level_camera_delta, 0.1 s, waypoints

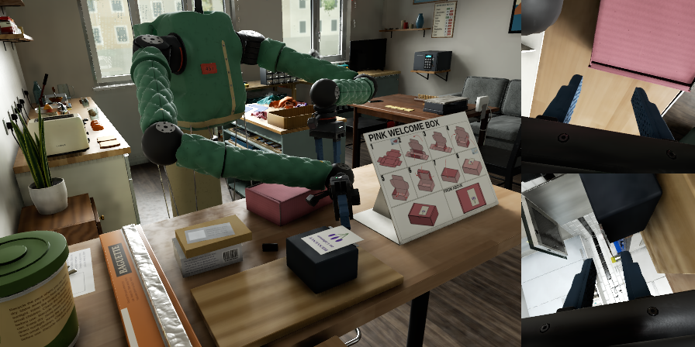R 180 426 784, -12 11 -99, 14 99 9, 31. L 198 388 1123, 6 100 -7, -63 9 77, 60. Base. Camera 526, -2 36 93, 100 5 0

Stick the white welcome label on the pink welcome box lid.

R502504476500510500500 L501501500499501500500 B500500500
